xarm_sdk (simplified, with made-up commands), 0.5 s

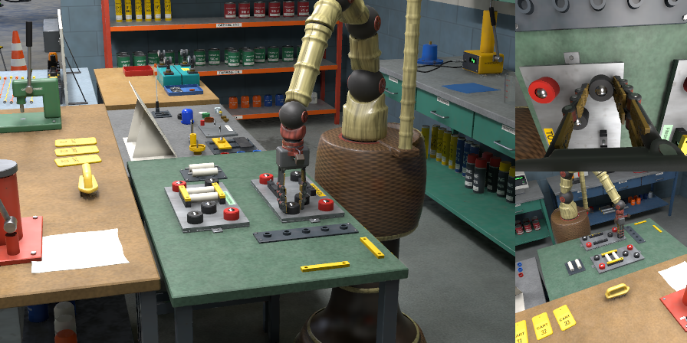R 422 325 38, 0 -1 -100, 100 -5 0, 46. Base. Camera 1176 2330 832, -29 -91 -31, -95 31 0
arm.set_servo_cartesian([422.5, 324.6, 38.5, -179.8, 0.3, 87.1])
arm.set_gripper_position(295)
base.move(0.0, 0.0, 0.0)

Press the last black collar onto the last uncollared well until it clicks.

arm.set_servo_cartesian([422.7, 325.4, 36.2, -179.7, 0.4, 87.1])
arm.set_gripper_position(374)
base.move(0.1, 0.0, 0.0)
